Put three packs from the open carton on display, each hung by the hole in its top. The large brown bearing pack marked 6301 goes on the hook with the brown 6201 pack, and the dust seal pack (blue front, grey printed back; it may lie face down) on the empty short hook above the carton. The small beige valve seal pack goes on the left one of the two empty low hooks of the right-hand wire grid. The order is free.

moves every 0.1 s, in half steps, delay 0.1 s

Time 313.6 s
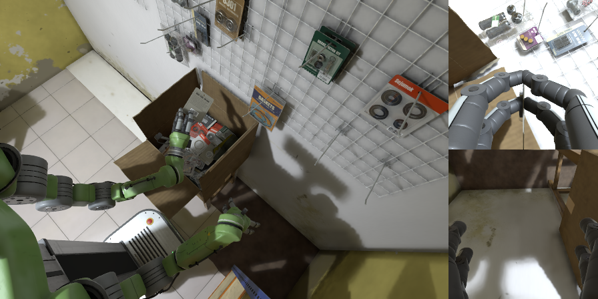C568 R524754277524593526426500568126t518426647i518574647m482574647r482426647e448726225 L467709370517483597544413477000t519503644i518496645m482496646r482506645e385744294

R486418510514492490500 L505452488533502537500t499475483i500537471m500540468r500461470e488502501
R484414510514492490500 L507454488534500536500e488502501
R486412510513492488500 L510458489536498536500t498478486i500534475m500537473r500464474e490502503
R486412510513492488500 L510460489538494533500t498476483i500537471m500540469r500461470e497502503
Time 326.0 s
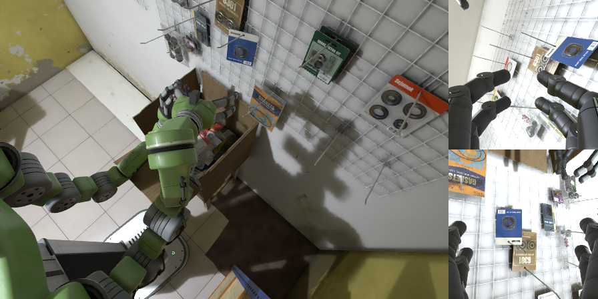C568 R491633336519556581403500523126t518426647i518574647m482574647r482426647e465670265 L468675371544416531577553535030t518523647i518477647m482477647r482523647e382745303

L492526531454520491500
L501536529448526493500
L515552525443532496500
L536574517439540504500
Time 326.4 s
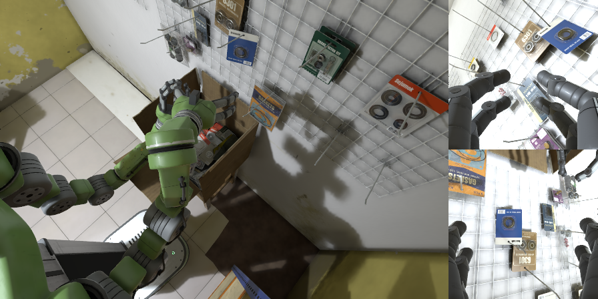C568 R491633336519556581403500523126t518426647i518574647m482574647r482426647e465670265 L466681378546427551583555504030t518523647i518477647m482477647r482523647e379745300

L553592505437546512500e486506487
L562602486438548516500e487506489
L563606465439552520500
L558602445442554522500
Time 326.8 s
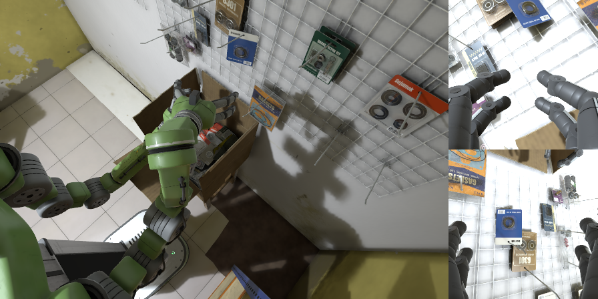C568 R491633336519556581403500523126t518426647i518574647m482574647r482426647e466670265 L477701380568457559573551453030t518523647i518477647m482477647r482523647e375746297

L551590433444552521500
L543576429448550522500
L535560437451544525500
L527548454454536529500
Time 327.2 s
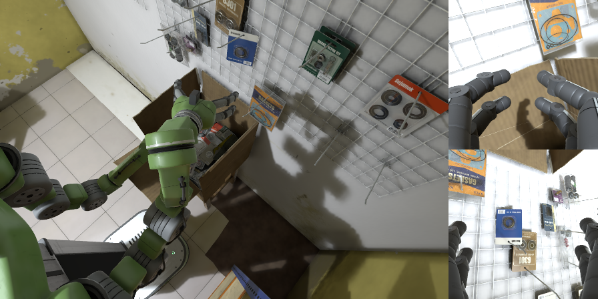C568 R491633336519556581403500523126t518426647i518574647m482574647r482426647e466670265 L490721366591490539540531414030t518523647i518477647m482477647r482523647e373746295

L515542471457526534500
L502540485462516537500
L492540494463508539500
L481538499465502540500
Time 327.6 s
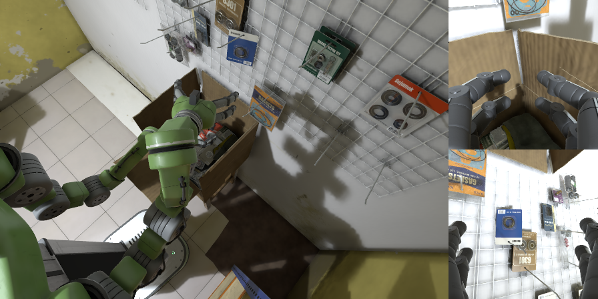C568 R491633337519556581403500523126t518426647i518574647m482574647r482426647e466670265 L494732359596521519518507402030t518523647i518477647m482477647r482523647e377742299

L470534506469496539500
L465530509473492538500
L460526515475488538500
L457522518480486534500
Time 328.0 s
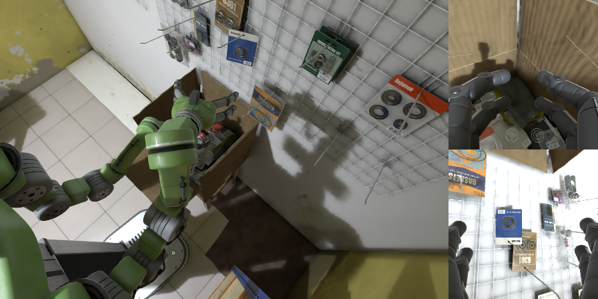C568 R491633336519556581403500523126t518426647i518574647m482574647r482426647e465670265 L488741360586550512520489403030t518523647i518477647m482477647r482523647e381738304

L457516518483484531500
L459512517486484526500
L463506518490484523500
L467506515493486520500
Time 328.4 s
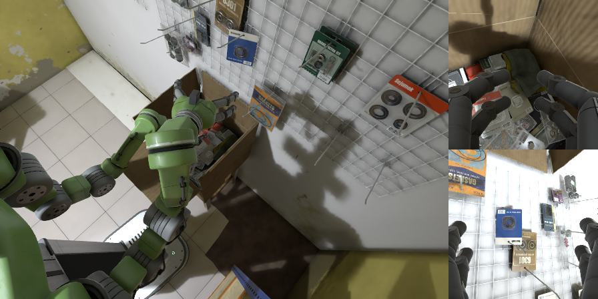C568 R491633337519556581403500523126t518426647i518574647m482574647r482426647e465670265 L479745364571570513534482408030t518523647i518477647m482477647r482523647e384734307

L473502513496488516500
L478502510497490511500
L485498506498494507500
L492498500499496504500
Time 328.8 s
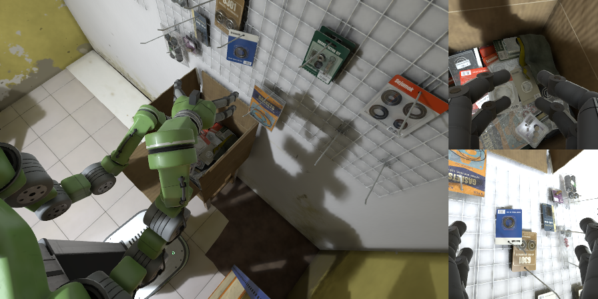C568 R491633336519556581403500523126t518426647i518574647m482574647r482426647e465670265 L473747367561578516545483412030t518523647i518477647m482477647r482523647e385731308

hold
L499500498500500500500
hold
L499498498
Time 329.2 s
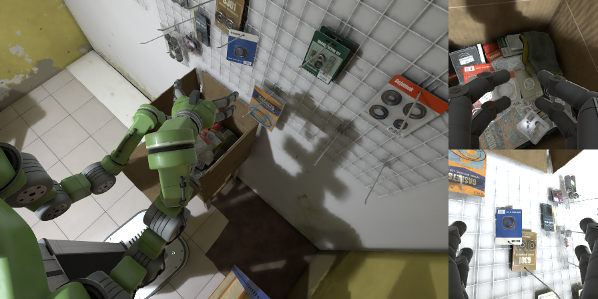C568 R491633336519556581403500523126t518426647i518574647m482574647r482426647e465670265 L472747367559579516546483413030t518523647i518477647m482477647r482523647e385731309

R499510490499502498500t500505500i500495500m500495500r500505500 L504502501498502501500
R498530478496506499500t500511500i500489500m500489500r500511500 L512508505496504499500
R499550465494510502500t500511500i500489500m500489500r500511500 L519514509495504497500
R500564454492514502500t500509499i500489499m500489499r500511499 L523520510493504496500
